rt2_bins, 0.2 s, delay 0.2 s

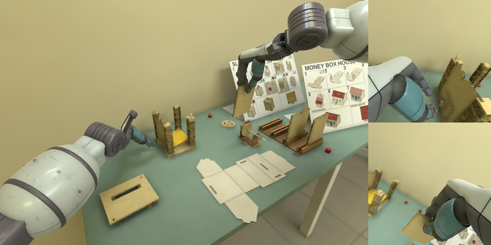R 761 -175 255, 20 2 -98, 97 12 20, 1, tips 22 47 153, 30 67 155, 6 69 154. L 874 174 60, 15 -69 -70, -97 -25 5, 10, tips 21 -37 153, 23 -80 155, 9 -54 93. Base. Camera 209 265 517, 81 -30 -51, -37 -93 -6

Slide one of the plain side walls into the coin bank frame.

0 131 164 136 128 118 128 255 129 128 128 128 128 128 128 128 128 128 128 128 128 128 128 234 128 128 128 128 128 128 128 128 128 128 128 128
